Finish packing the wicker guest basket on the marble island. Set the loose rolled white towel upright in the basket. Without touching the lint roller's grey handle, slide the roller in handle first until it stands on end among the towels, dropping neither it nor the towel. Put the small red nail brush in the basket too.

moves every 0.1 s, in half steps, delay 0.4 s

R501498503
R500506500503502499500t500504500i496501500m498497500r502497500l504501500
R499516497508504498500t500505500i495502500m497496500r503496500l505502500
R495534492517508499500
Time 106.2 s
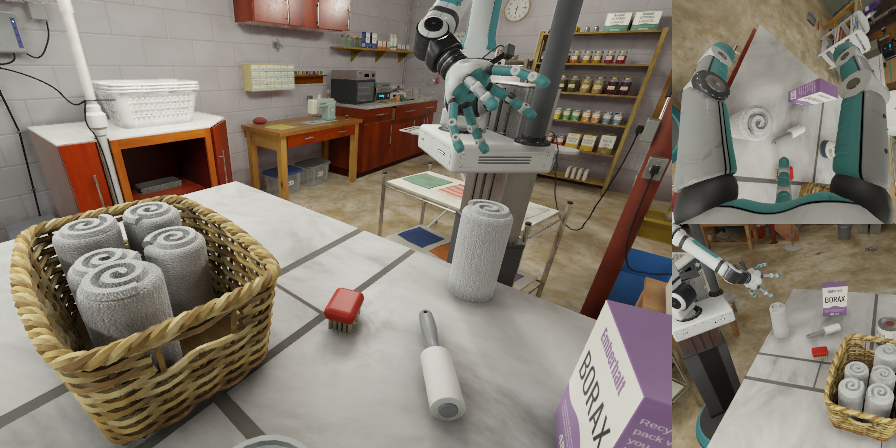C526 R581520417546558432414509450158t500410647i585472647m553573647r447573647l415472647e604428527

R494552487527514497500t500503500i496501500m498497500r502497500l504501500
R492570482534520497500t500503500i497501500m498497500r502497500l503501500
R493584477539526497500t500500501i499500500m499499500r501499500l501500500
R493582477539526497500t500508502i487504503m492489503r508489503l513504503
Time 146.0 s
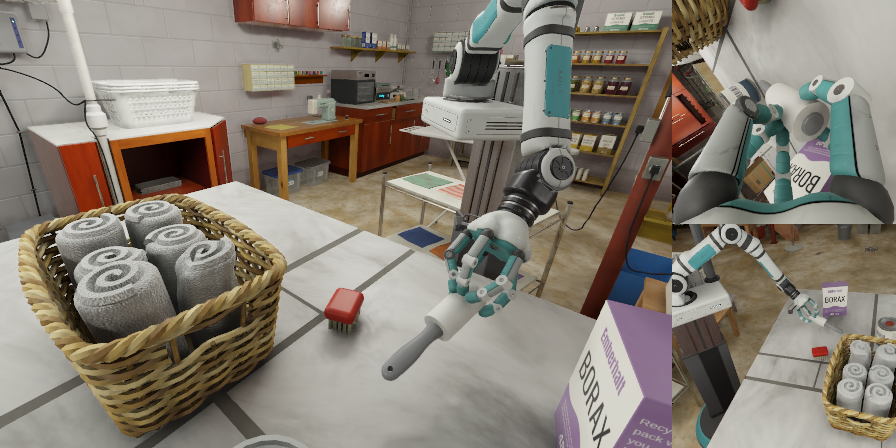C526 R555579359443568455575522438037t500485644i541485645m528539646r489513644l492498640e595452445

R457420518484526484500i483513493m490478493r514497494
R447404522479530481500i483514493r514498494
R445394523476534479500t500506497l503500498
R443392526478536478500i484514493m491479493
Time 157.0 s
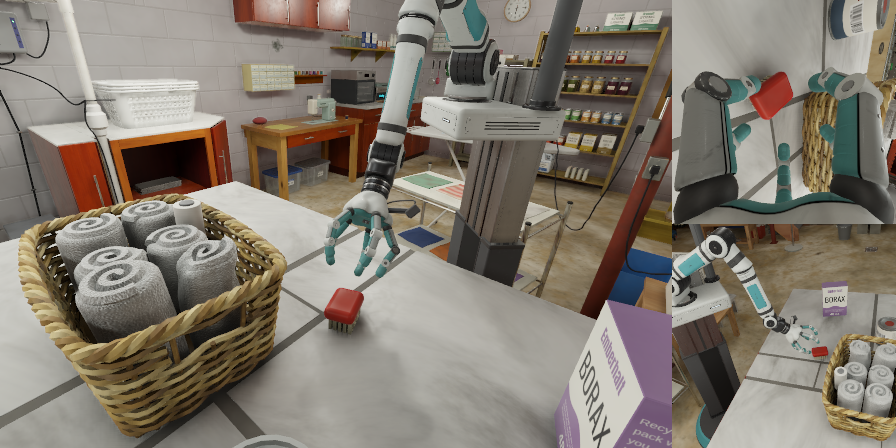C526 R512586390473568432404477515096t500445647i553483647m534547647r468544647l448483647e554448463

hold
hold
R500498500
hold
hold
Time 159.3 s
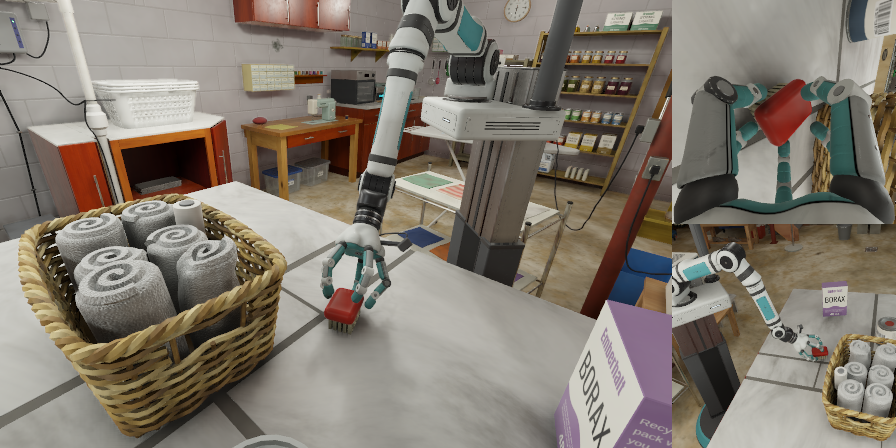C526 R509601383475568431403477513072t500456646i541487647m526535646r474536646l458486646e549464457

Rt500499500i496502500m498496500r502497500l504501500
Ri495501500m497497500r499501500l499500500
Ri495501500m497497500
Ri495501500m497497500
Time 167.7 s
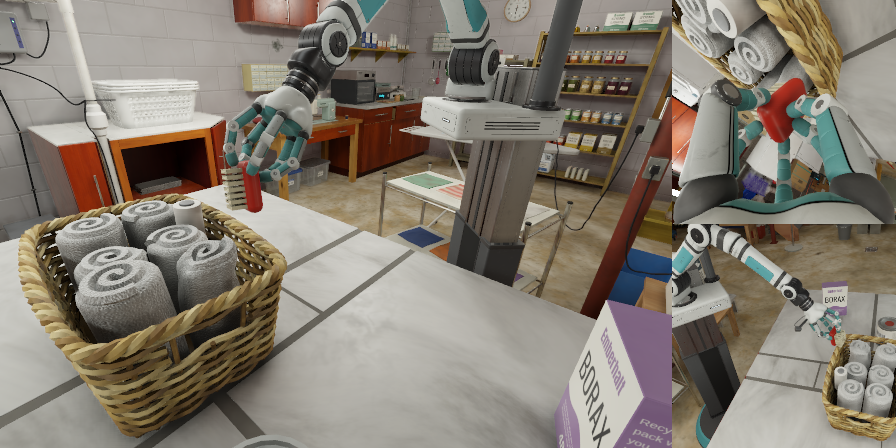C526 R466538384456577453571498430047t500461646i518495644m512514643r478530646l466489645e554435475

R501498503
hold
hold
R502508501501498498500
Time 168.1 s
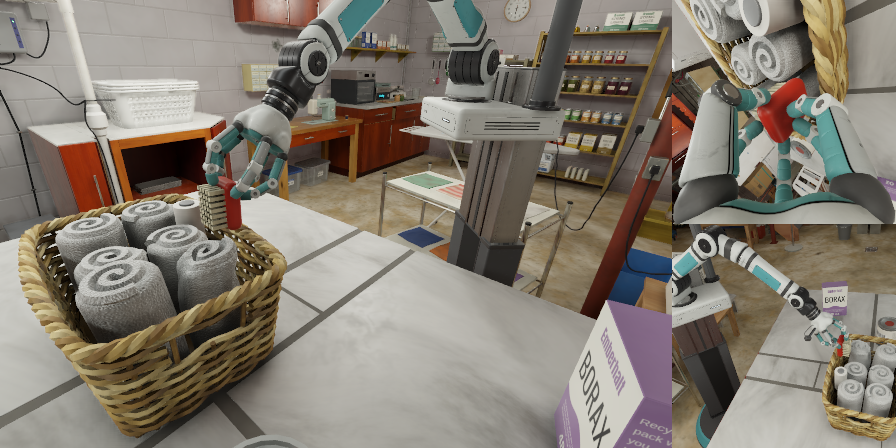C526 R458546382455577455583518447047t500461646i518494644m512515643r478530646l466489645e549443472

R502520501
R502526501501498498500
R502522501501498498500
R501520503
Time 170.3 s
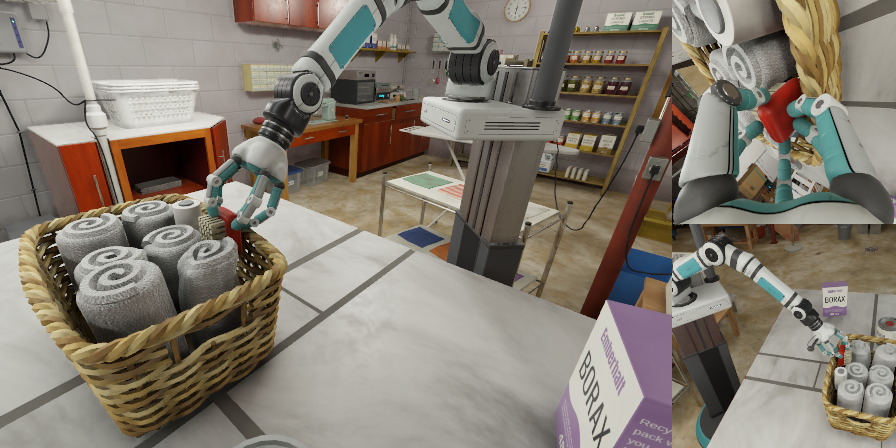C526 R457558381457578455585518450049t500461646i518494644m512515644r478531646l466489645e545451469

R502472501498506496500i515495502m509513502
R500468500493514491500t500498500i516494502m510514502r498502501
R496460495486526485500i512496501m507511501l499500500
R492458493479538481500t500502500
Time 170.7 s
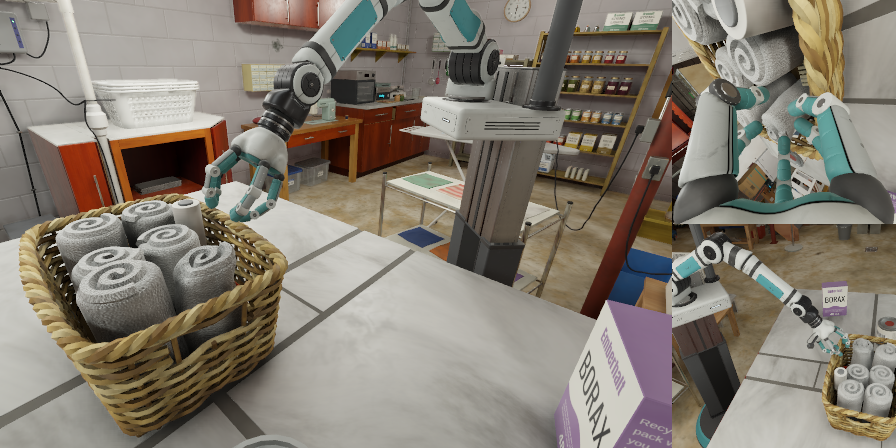C526 R457554381456578455585519450052t500459646i520494644m513517644r477532646l464488645e546449470

R488468488475544476500t500502500i504499500r501499500
R485480486476544474500
R487490490480536479500
R492490493485524486500
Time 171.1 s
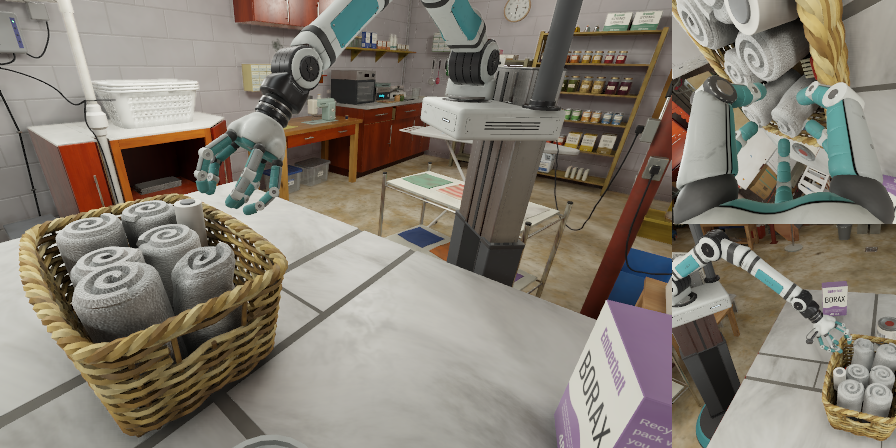C526 R456547380457578455579510440070t500454646i537488646m523532647r474536647l458486646e547447471

R498492499492512493500
hold
R503498502
hold
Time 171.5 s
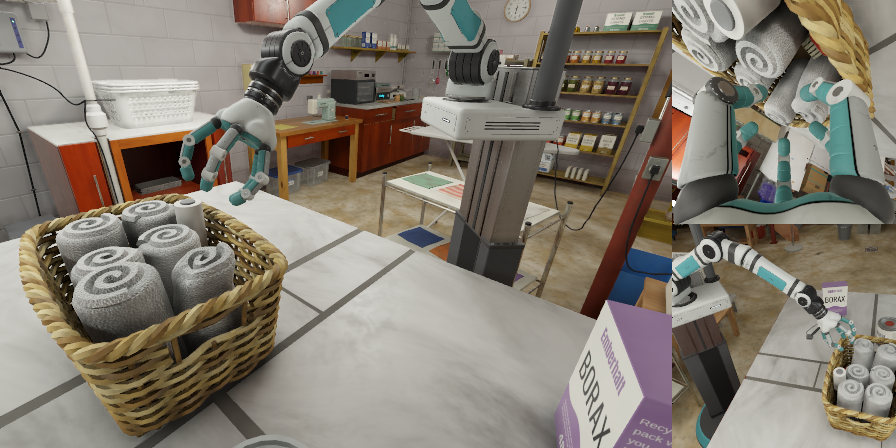C526 R453543377456578456556485419071t500456646i541487646m525535647r475535647l458487646e546448470

hold
hold
R510484511t500496500i504499500m503503500r498503500l497499501
R520470521t500493500i507498500m505506500r496506500l493498501
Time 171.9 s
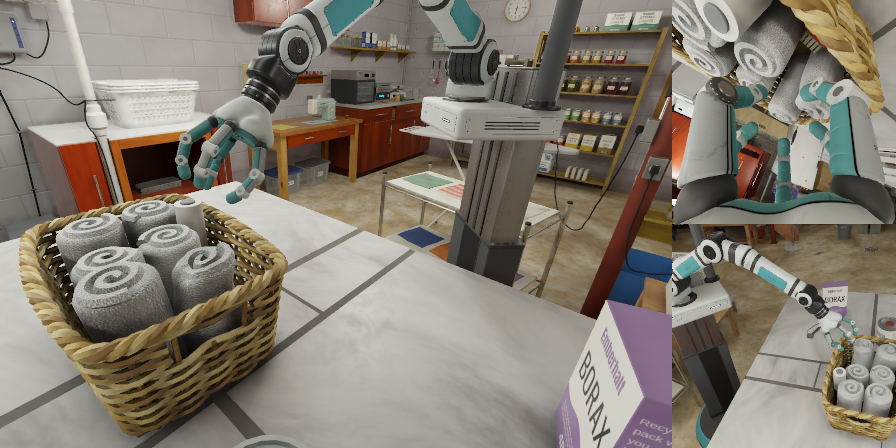C526 R452542377457578455551481416071t500456646i541487646m525535647r475535647l458487646e546449470

R535456535t500490500i510497500m506509500r494509500l490497500
R549450550499502502500t500489500i511496500m507510500r493510500l489496500
R565454564496502502500t500490500i511496500m506509500r493509500l490496500
R577464574
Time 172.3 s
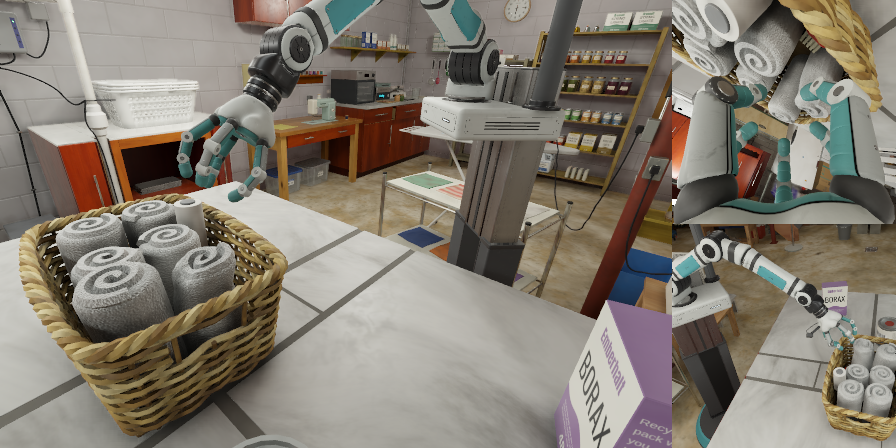C526 R453540378457578455551481416074t500454646i543486647m526536647r474536647l457486647e547448470

R582476581498500503500l496499500
R582486581495502504500
R578490576496502502500
R567490568498502503500
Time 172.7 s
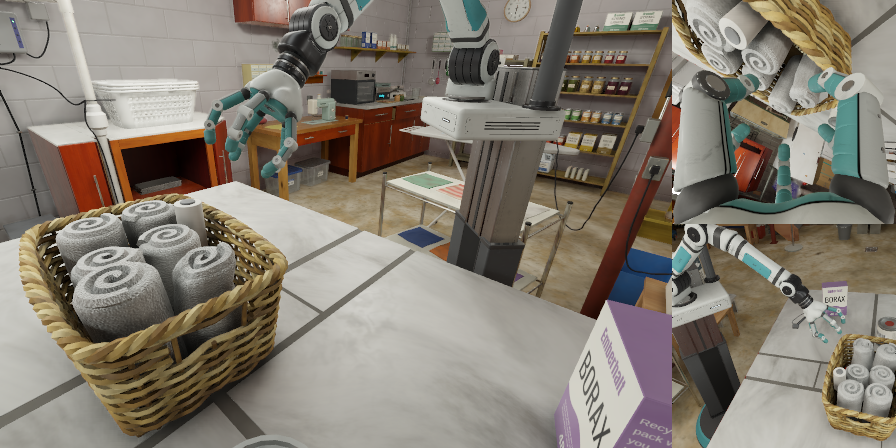C526 R465531389455577454551480416099t500442646i555482647m534547647r466547647l445482647e555432478

R549494550
R532496533499500502500
R514496515
R503498506
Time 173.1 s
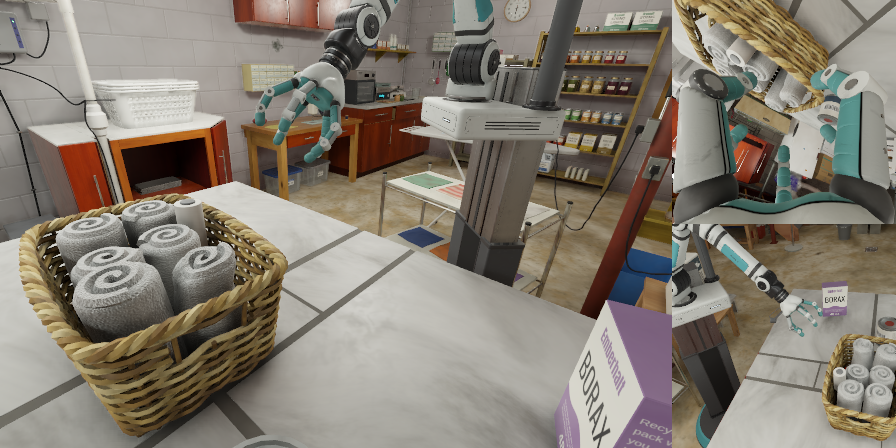C526 R482528406452574453551479416104t500440646i557481647m535548647r465549647l443482647e568418490

hold
hold
hold
hold
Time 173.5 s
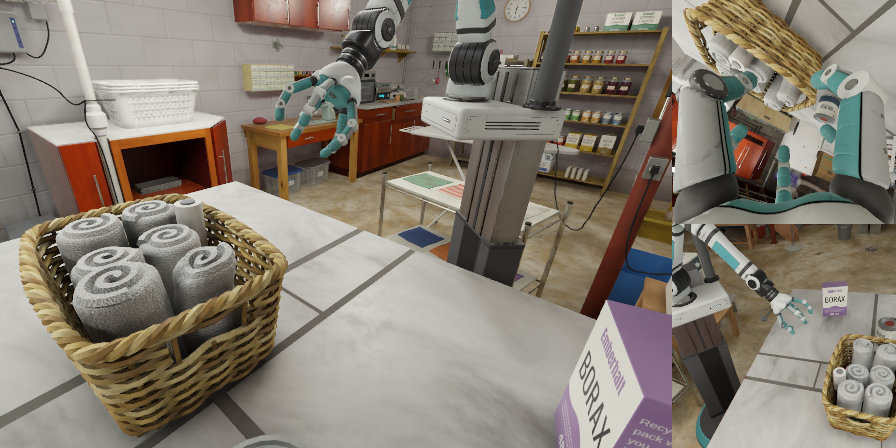C526 R488527411451573452551479416104t500440646i557481647m535548647r465549647l443482647e573414496

R501496505
hold
R501498505
hold
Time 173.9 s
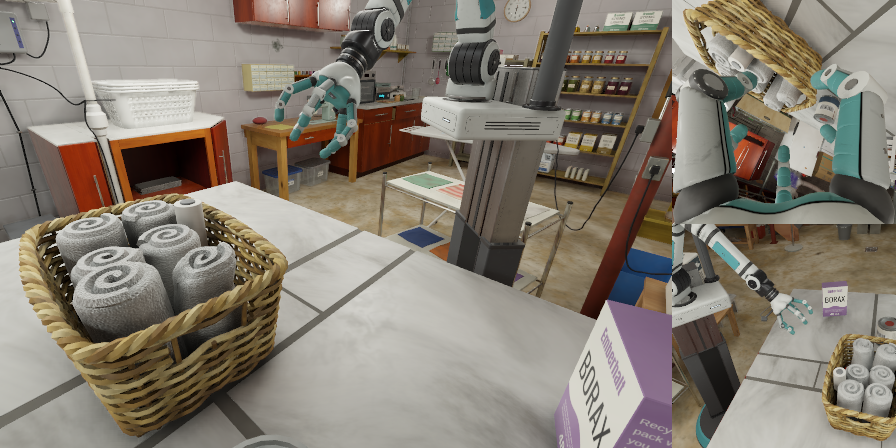C526 R488527412451573452551479416104t500440646i557481647m535548647r465549647l443482647e573414496

hold
hold
hold
hold
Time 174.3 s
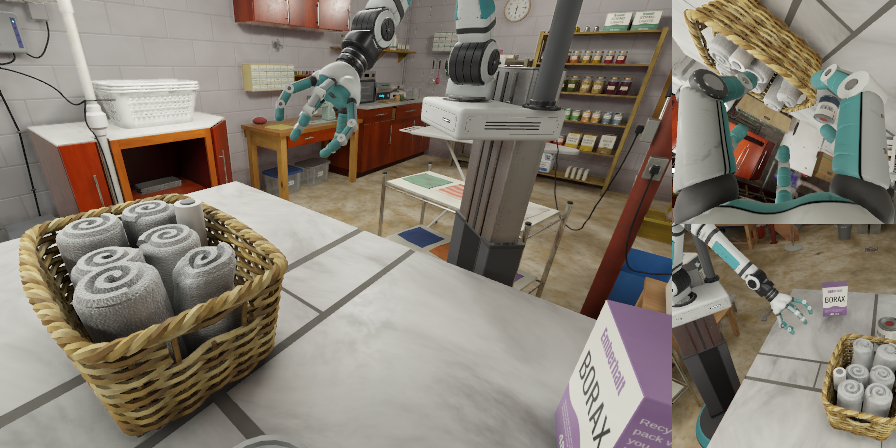C526 R488527412451573452551479416104t500440646i557481647m535548647r465549647l443482647e573414496

done
